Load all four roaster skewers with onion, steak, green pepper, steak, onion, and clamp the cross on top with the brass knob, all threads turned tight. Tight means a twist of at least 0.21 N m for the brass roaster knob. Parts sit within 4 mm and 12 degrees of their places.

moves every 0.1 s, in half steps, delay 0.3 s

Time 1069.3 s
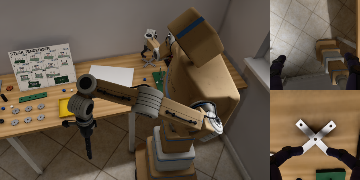C551 R533819598500600499599500511045t500469630i500530630e548753536 L457712357500600500493500600126t500575646i500426647e513649357

R503504500
R506520499
R507538497
R505552496
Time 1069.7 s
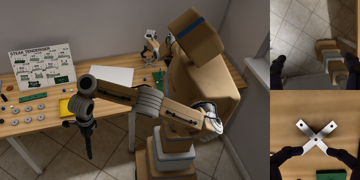C551 R533820598500600500599500511045t500469630i500530630e547753535 L457712357500600500492500600126t500575646i500426647e513649357

R504554498
R502542497
R502528497
hold
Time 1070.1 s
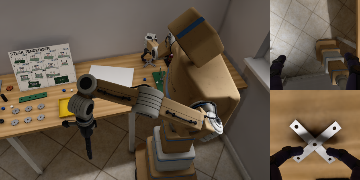C551 R534831598500600499599500511045t500469630i500530630e544751537 L457712357500600500493500600126t500575646i500426647e513649357

R501500498
hold
Rt500507501i500496501
hold
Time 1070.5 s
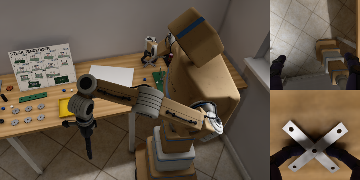C551 R534835598500600500599500511044t500469630i500530630e544750538 L457712357500600500493500600126t500575646i500426647e513649357

Ri500496501
Rt500498500i500495501
Rt500499499i500498499
Rt500502498i500495498
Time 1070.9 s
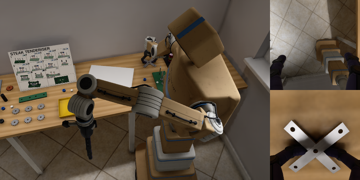C551 R534835598500600500599500511036t500475630i500527630e544750538 L457712357500600500492500600126t500575646i500426647e513649357

Rt500505498i500493497
Ri500493498
Rt500506499i500492498
hold
Rt500506498
Ri500491497
hold
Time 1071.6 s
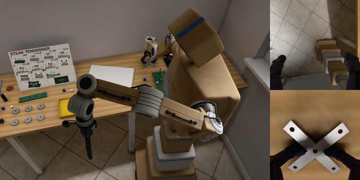C551 R534835598500600500599500511034t500475630i500526630e544750538 L457712357500600500492500600126t500575646i500426647e513649357

R504490498
R504470498
R503444500
R501416498
R503398500
R503388500
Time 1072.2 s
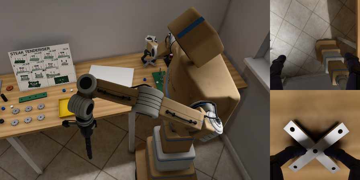C551 R534831598500600500599500511034t500475630i500526630e544751537 L457712357500600500492500600126t500575646i500426647e513649357

R514396505498502499500
R543424518497510500500
R574450534497518500500
R593472541497524500500
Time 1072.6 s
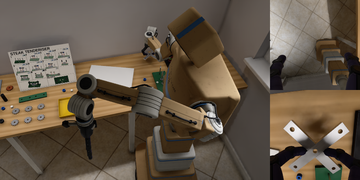C551 R535808599500600501599500511034t500475630i500525630e554753537 L457712357500600500493500600126t500575646i500426647e513649357

R603482538498526499500
R608482527500528500500
R608480510501532498500
R606484491501534498500
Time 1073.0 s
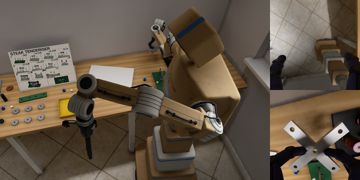C551 R553801607499600499600501494034t500475630i500525630e561749544 L457712357500600500493500600126t500575646i500426647e513649357

R604488477500536497500
R601490471500538497500
R588490469500534497500
R571490472501526498500
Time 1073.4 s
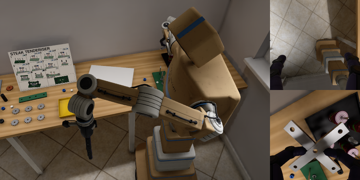C551 R573798607499600500596501473034t500475630i500525630e569748545 L458712357500600500492500600126t500575646i500426647e513649357

R550492477500518500500
R525496488498510499500
R508498496
hold
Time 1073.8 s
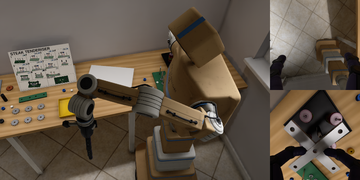C551 R591797601499600501587501451034t500475630i500525630e581749540 L458712357500600500492500600126t500575646i500426647e513650358

hold
hold
hold
R502498497
